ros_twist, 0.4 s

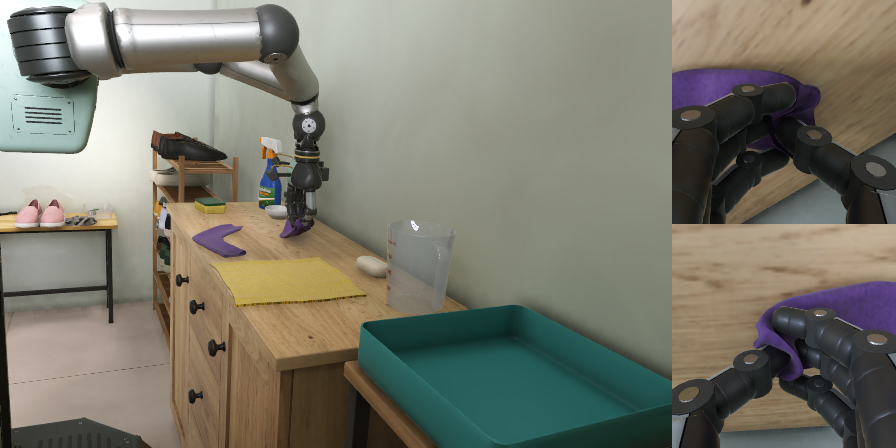R 591 -38 62, 2 5 -100, -6 100 4, 0, tips 0 -5 142, 23 3 144, 0 13 147, -23 2 144. L 645 124 62, -4 -4 -100, 73 68 -5, 0, tips 0 4 142, 23 -3 144, 0 -14 148, -23 -2 144. Base. Camera 127 -1243 353, 41 89 -22, 91 -40 7

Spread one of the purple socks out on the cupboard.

right_twist: {linear: {x: -0.154, y: 0.010, z: 0.110}, angular: {x: 0.00, y: 0.00, z: 0.08}}
right_gripper: {position: 0.000}
right_thumb: {thumb_x: 0.000, thumb_y: -0.006, thumb_z: 0.004}
right_index: {index_x: 0.000, index_y: 0.000, index_z: 0.003}
right_middle: {middle_x: 0.000, middle_y: 0.005, middle_z: 0.004}
right_ring: {ring_x: 0.000, ring_y: 0.003, ring_z: 0.000}
left_twist: {linear: {x: -0.163, y: 0.012, z: 0.111}, angular: {x: 0.00, y: -0.01, z: 0.08}}
left_gripper: {position: 0.000}
left_thumb: {thumb_x: 0.000, thumb_y: 0.005, thumb_z: 0.003}
left_index: {index_x: 0.000, index_y: -0.002, index_z: 0.003}
left_middle: {middle_x: 0.000, middle_y: -0.005, middle_z: 0.003}
left_ring: {ring_x: 0.000, ring_y: 0.000, ring_z: 0.003}
cmd_vel: {linear: {x: 0.000, y: 0.000}, angular: {z: 0.000}}
